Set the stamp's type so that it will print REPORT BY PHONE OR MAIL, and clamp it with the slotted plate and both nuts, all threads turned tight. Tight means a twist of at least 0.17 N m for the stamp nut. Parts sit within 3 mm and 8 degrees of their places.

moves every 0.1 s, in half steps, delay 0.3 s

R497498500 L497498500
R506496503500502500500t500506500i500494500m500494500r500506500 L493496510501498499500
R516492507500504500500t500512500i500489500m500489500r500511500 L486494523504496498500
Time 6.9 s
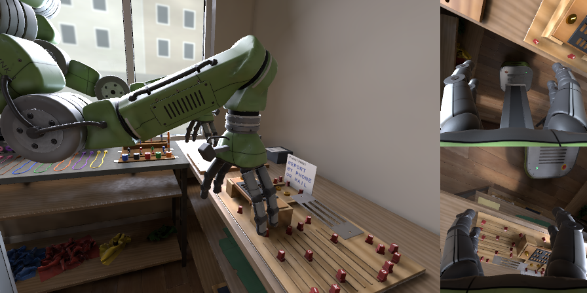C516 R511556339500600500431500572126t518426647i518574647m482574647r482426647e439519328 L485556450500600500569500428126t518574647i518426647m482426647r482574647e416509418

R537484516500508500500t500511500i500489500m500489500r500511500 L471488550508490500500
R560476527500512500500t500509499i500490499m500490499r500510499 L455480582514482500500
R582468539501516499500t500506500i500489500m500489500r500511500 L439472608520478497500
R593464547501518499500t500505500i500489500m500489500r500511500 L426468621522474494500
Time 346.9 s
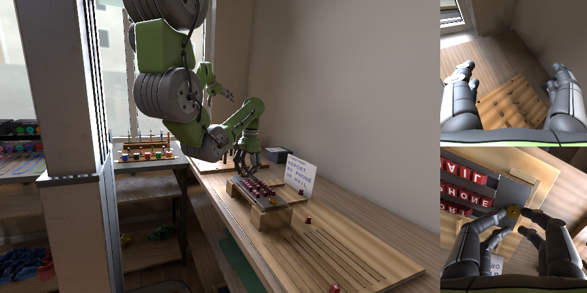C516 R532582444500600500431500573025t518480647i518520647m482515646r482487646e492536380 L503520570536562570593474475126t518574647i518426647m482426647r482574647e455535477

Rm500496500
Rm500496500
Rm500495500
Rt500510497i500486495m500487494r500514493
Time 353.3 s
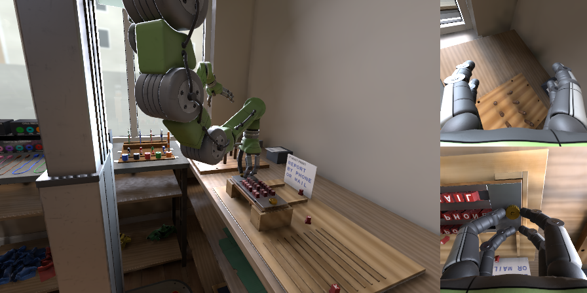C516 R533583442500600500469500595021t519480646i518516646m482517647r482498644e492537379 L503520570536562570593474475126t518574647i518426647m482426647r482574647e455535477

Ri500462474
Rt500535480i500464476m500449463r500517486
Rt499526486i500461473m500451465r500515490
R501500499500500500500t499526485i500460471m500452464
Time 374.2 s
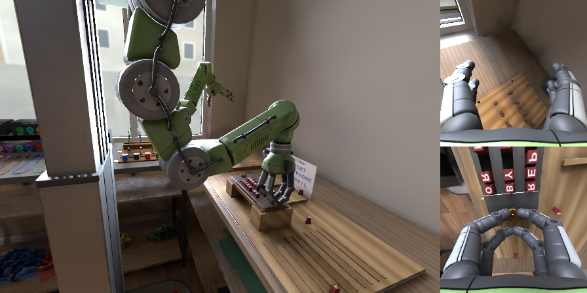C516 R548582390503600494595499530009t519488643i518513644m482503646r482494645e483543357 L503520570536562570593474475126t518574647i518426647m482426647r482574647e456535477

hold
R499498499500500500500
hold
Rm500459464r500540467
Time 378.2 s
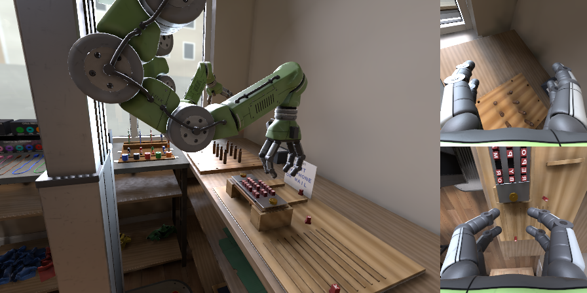C516 R548557389502600493595500530046t519470647i518531647m482531647r482469647e484522358 L503520570536562570593474475126t518574647i518426647m482426647r482574647e456535477

done
